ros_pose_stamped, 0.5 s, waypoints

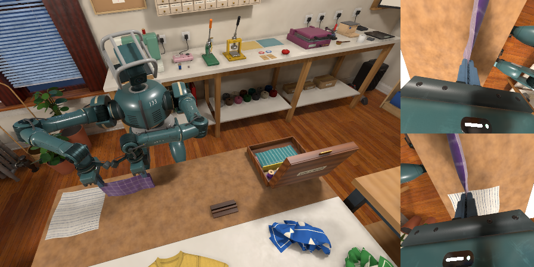R 430 -227 151, 1 0 -100, 100 -1 1, 2. L 433 -36 151, 0 1 -100, -100 1 0, 2. Base. Camera 979 141 864, -71 13 -69, 23 97 -6
right_pose: {position: {x: 0.4304, y: -0.2265, z: 0.1513}, orientation: {x: 0.711, y: 0.703, z: 0.003, w: 0.001}}
right_gripper: {position: 0.0020}
left_pose: {position: {x: 0.4326, y: -0.0359, z: 0.1510}, orientation: {x: -0.703, y: 0.711, z: 0.005, w: 0.003}}
left_gripper: {position: 0.0021}
base: {forward: 0.0000, left: 0.0000, turn_left: 0.000}

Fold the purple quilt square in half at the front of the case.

right_pose: {position: {x: 0.3750, y: -0.1655, z: 0.1688}, orientation: {x: 0.706, y: 0.708, z: 0.002, w: 0.004}}
right_gripper: {position: 0.0046}
left_pose: {position: {x: 0.3785, y: 0.0234, z: 0.1704}, orientation: {x: -0.706, y: 0.708, z: 0.008, w: 0.006}}
left_gripper: {position: 0.0055}
base: {forward: 0.0001, left: -0.0003, turn_left: 0.000}
